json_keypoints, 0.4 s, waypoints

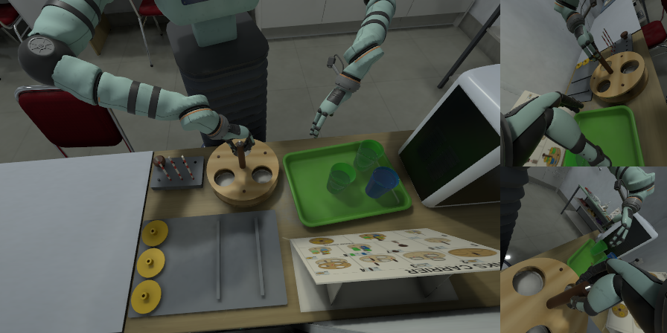R 406 -57 173, 0 -2 -100, 16 99 -2, 15, tips 13 26 104, 20 54 105, 5 53 105. L 432 197 203, 0 0 -100, -49 87 0, 81, tips 13 10 103, 18 -89 104, 3 -89 105. Base. Camera 829 -149 756, -51 14 -85, 34 94 -4
{"right": {"points": [405.9, -54.8, 293.0, 403.2, -74.1, 173.3, 408.8, -39.3, 172.8], "thumb": [13.3, 25.8, 103.9], "index": [20.0, 54.3, 104.9], "middle": [4.9, 53.1, 104.7]}, "left": {"points": [432.8, 197.1, 323.4, 407.6, 241.1, 203.6, 457.3, 153.6, 203.3], "thumb": [12.7, 10.3, 103.3], "index": [17.8, -89.0, 104.3], "middle": [3.4, -89.5, 105.3]}, "base": [0.0, 0.0, 0.000]}

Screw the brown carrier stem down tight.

{"right": {"points": [404.4, -54.9, 292.8, 396.1, -61.8, 172.8, 411.7, -48.7, 172.7], "thumb": [14.6, 37.9, 99.9], "index": [19.0, 46.3, 102.8], "middle": [4.9, 46.7, 102.8]}, "left": {"points": [433.1, 196.4, 323.4, 407.9, 240.5, 203.6, 457.6, 153.0, 203.2], "thumb": [12.7, 10.2, 103.3]}, "base": [0.0, -0.2, 0.000]}
